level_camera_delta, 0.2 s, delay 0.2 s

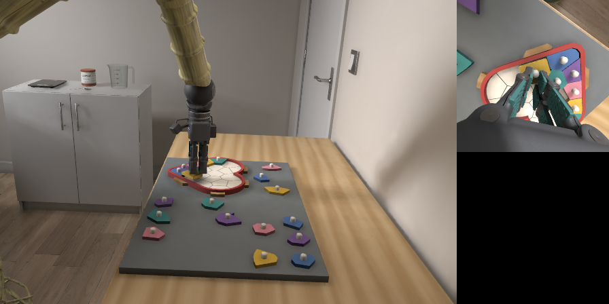R -71 446 1130, -1 100 0, -20 0 98, 12. Base. Camera 1310, 1 33 94, 100 -4 0

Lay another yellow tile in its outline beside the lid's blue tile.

R501506501500500500488 B500500500
